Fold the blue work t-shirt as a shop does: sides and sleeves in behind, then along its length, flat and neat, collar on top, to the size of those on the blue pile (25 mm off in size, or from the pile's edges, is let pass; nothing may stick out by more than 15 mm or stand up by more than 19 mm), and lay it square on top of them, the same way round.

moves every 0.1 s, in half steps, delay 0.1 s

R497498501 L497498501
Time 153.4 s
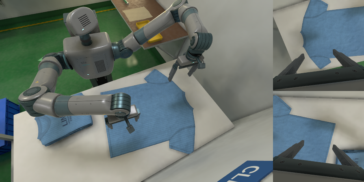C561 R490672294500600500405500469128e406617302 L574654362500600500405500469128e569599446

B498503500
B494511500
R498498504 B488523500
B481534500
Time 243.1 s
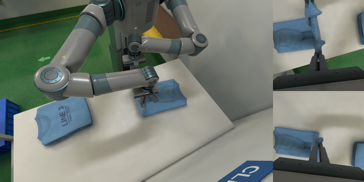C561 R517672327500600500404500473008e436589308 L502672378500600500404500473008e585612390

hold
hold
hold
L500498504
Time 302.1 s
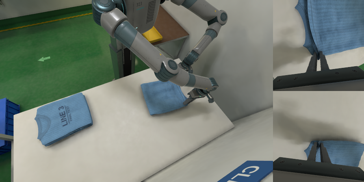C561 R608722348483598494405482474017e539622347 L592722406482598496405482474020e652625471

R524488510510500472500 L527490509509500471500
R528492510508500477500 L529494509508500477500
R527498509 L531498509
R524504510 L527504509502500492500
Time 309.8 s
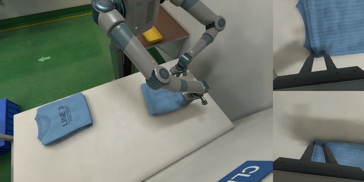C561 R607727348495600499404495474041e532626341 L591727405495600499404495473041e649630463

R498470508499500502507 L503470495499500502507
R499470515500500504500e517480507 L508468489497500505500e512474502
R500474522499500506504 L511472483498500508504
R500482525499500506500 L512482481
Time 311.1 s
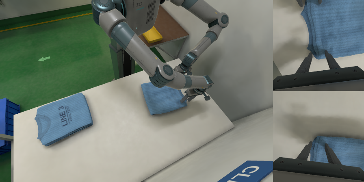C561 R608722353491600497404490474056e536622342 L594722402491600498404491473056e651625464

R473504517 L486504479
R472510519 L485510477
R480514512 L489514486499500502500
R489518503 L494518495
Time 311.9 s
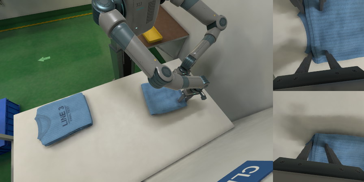C561 R604726355490599497404489474057e534624342 L593727399489599497404489473059e649628462

R497512501 L497510501500500500509
hold
hold
hold
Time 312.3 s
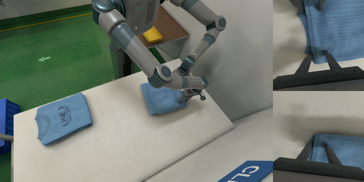C561 R604728355490599497404489474057e535626343 L592728399489599497404489473058e649629462

hold
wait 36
R494504499499500502497 L496504500500500500496
R492504498499500502490 L494504499499500502490
R489504499500500504490 L491504500
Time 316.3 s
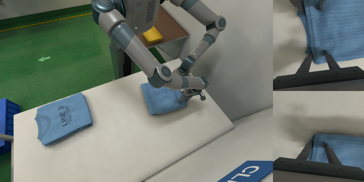C561 R604728355489599497404489474047e535626343 L592728398489599497404489473048e649629462

R489502499500500504494 L491504500500500504493
R488504498 L489504499
R488504498498500504490 L489502499500500504494
R488504498498500504500 L488504498500500504500
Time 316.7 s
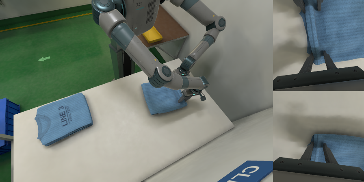C561 R603728355487599497404487474038e535626344 L591728398487599497404487473037e649629462

R488504498497500505493 L489504499499500506495
R488504498 L489504499
R488504498499500506495 L489504499499500506493
R486504497499500506500 L487504500499500506500
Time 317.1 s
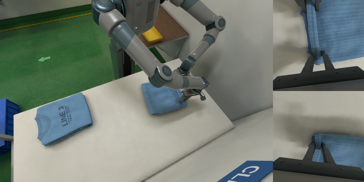C561 R602728355485599496405485474028e535626344 L590728398485599496405484474028e649630463

R486504497499500506493 L487504500499500506494
R486506497499500506500 L487504500499500506500
R486506497497500505494 L487504500499500506492
R486506497498500508500 L487504500499500506500
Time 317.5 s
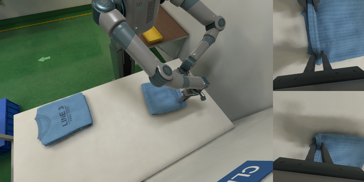C561 R601728354482598495405482474019e536626345 L589728397482598495405481474019e649630463

R486506497498500508491 L488504501498500508491
R486506497498500508491 L488504501498500508491
R486506497498500508493 L488506501498500508493
R488506498496500507493 L489506499499500506493
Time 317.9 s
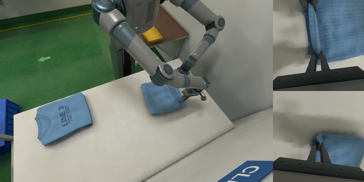C561 R600728354478597494406478474013e537626346 L588728397478597494406477474013e649630465

R490508497498500504493 L491506500500500504494
R492508498499500502493 L493506501501500503494
R492508498500500500494 L493506501500500500494
R492508498500500500494
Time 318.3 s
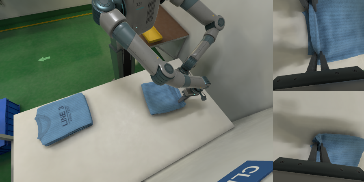C561 R599728354476597493407475474012e538626348 L587728397476597493407475474012e649631465

R494508499500500500494
hold
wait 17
R494500499 L495498502
R492492498501502498500 L495490502503502499500
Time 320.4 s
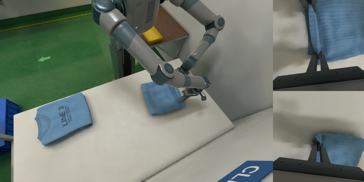C561 R599728354476597493407475474012e539626348 L587728397476597493407475474012e649631465

R492476498501502494500e487480473 L493472501503502495500e504480484
R491460500502502492500e480468460 L493456501504502493500e506472480
R489444499503500490500 L491442500503500490500e508466477
R491434500503500490500 L491434500503500490500
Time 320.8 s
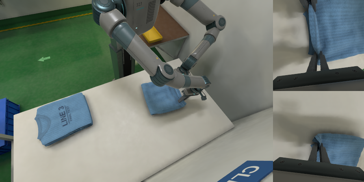C561 R599725354478597494406477475010e537624344 L587725397478597494406477475011e649629464

R491428500504500488500 L491430500504500488500
R492428498504500488500 L491430500504500488500
R492432498504500488500 L491434500504500488500
R490436497504500488500 L494438499504500488500
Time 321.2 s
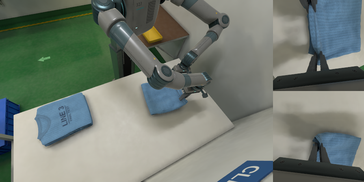C561 R598713354485599495405484474010e530615334 L586713397484599496405484474011e651622460

R492448498 L493450501505500491500
R494460499503500495500 L493462501504500493500
R496476500502500496500 L495478502
L497488501
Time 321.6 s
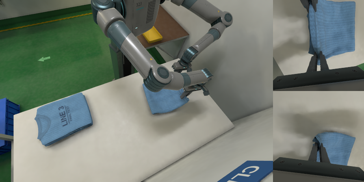C561 R597706353489599497404489474010e527612330 L585706396489599497404488474011e651619457

hold
hold
L497498501
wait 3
R497496501 L497496501
R497490501 L497492501
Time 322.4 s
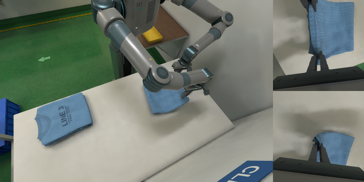C561 R597705353490599497404490474010e526611329 L585705396490599497404489474011e651618456

R497482501 L497482501501500498500
R497472501e500482496 L497472501
R497462501501500498500e497474492 L497462501e504472488
R497452501 L497452501502502496500
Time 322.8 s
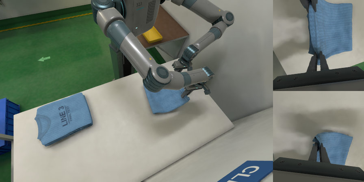C561 R597702353490599497404490474010e526610329 L585702396490599497404490474011e651617456

R497442501502500496500 L497442501
R497434501500500496500 L497434501502500496500
R499428502500498496500 L496430503502498496500
R502428505500496496500 L497428505502496496500
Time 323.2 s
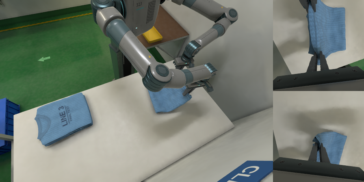C561 R597693353492600498404492474010e525605327 L585693396492600498404491474011e652611454

R508426511502492496500 L497428510502492496500
R514428516502490496500 L496428512503490495500
R519426524502484496500e519456507 L496428516503484495500
R524426528502482496500 L495428518503482495500
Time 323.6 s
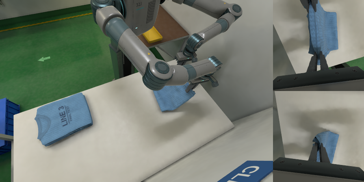C561 R598682355494600498405494470010e524599325 L585682397494600498405494470011e653605453

R526426532502478496500 L497428519502478496500e508452502
R530426534502476496500 L496426521502476496500
R531426536502476496500 L498426521502476496500
R532428539502476496500 L496428521502476496500
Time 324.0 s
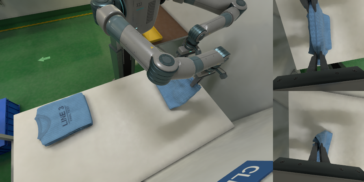C561 R603671360496600499409496459010e527591327 L585671400496600498409496459011e654598453

R530426538502476496500 L496428521504476497500
R530428538502476496500 L497428519504476497500
R528432537502476496500 L497434519504476497500
R526438536502476496500 L496438516502476496500
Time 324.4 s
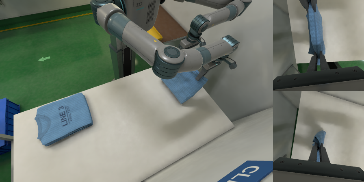C561 R609658366498600499416498446010e533584331 L585658404498600499416498446011e655588453

R524446533502478496500 L497448514502480496500
R518456525501482498500 L496456512502484496500
R512468520501488498500 L498468508503488499500
R507478513501492498500 L497478505503492499500
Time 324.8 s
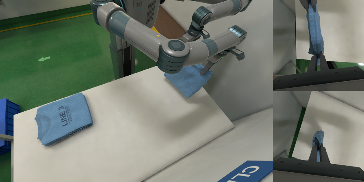C561 R613651371500600500422500438010e536581335 L585651406500600500422500438011e654583453

hold
hold
R497496501
hold
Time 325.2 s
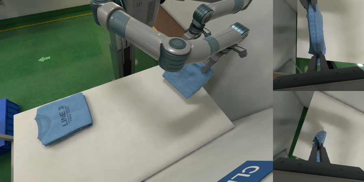C561 R614650372500600500423500436010e536580335 L585650406500600501423500436011e654582453

hold
hold
hold
hold
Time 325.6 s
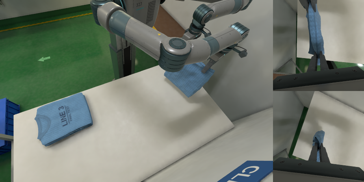C561 R614650372500600500423500436010e536580335 L585650406500600501423500436011e654582453

hold
hold
hold
hold
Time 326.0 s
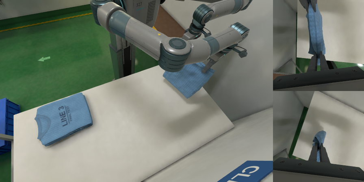C561 R614650372500600500423500436010e536580335 L585650406500600501423500436011e654582453

hold
hold
hold
hold
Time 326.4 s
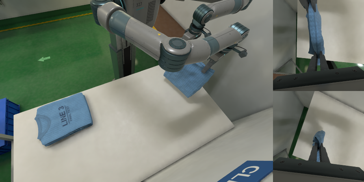C561 R614650372500600500423500436010e536580335 L585650406500600501423500436011e654582453

hold
hold
hold
hold
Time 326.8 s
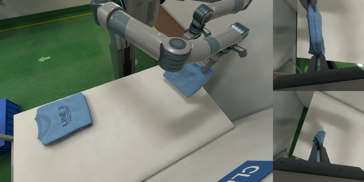C561 R614650372500600500423500436010e536580335 L585650406500600501423500436011e654582453

hold
hold
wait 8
B499498500
B497494499
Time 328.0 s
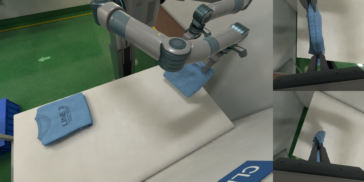C561 R614650372500600500423500436010e536580335 L585650406500600501423500436011e654582453

L495498502500498500500 B494487497
B491480495
L489496499 B488472494
B486466492
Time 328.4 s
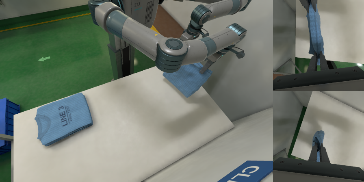C561 R609650370500600500423500437010e530580333 L581650404500600500423500437011e649582450

B483460491
B481456490
B478450489
B476446488
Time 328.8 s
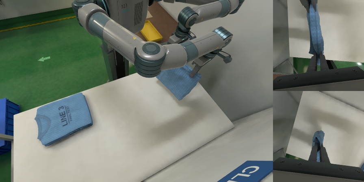C561 R589650362500600501421501439010e510580327 L562650397500600500421500438011e633582441

B474442487
B472438486
B471435485
B470433484
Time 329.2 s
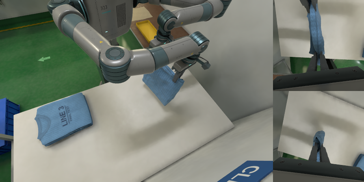C561 R561650352500600500419500442010e481580320 L535650388500600500419500441011e607582429

B470432484
B469430484
B469430484
B469431484
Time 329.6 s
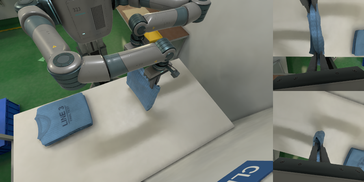C561 R526650340500600501416501445010e445580313 L501650378500600500417500445011e576582416

B469432484
B470433485
B472436486
B473439486
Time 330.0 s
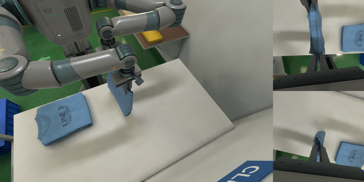C561 R490650331500600500414501449010e408580307 L467650369500600500414500449011e543582405

B475443487
B477447488
B479453489
R501498503 B481458490
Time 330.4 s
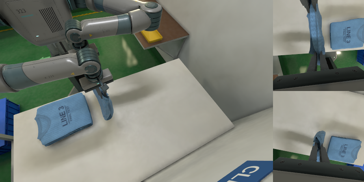C561 R459649324501600501412501452010e377580303 L438650363500600501412500452011e516582396

B484463492
B487469493
B489476494
B492482496
